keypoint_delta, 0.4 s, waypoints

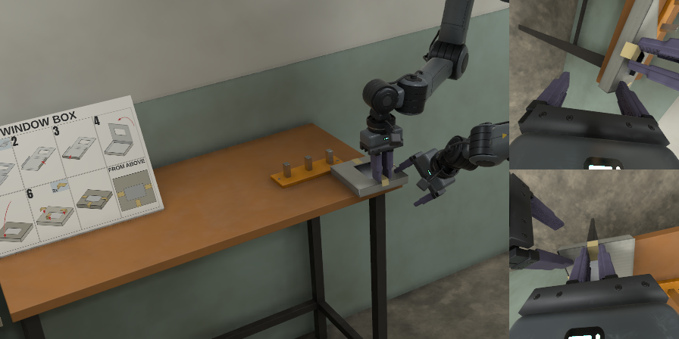R 239 868 1634, 0 100 0, -92 0 -39, 19. L 311 911 1642, -48 66 57, -42 -75 51, 86. Base. Camera 1709, -4 45 89, 100 9 0

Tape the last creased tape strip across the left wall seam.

R499506502495500498503500501 L500501500503505498500498502 B500500500
